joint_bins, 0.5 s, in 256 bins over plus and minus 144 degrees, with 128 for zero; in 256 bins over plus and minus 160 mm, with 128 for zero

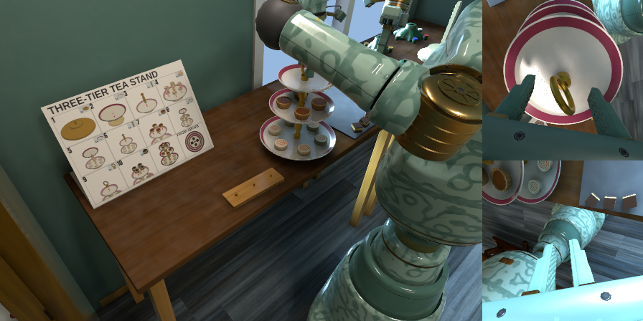R joints 104 84 -93 127 144 -96 62, 328 -287 294, -8 42 -91, 15 -89 -42, 18. L joints 107 1 -97 80 136 -104 -21, 447 -56 293, 0 0 -100, -75 66 1, 68. Torso joints 374. Base. Camera 4 751 752, 48 -57 -67, -76 -65 0

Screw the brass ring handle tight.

128 128 128 128 128 128 128 43 133 127 121 128 131 135 158 60 128 128 128 128
